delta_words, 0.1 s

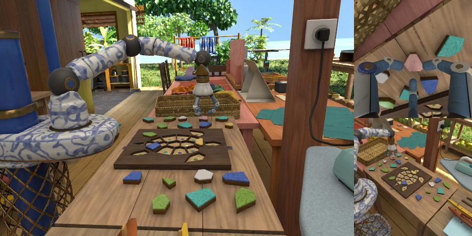R 108 314 1107, 0 100 0, 41 0 -91, 43, tips 0 -30 133, 26 15 132, -25 15 133. Base. Camera 348, -1 28 96, 100 4 0

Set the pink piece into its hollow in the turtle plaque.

R right 1 down 4 tipaway 0 close 1t500500500i500500500m500500500 B500500500
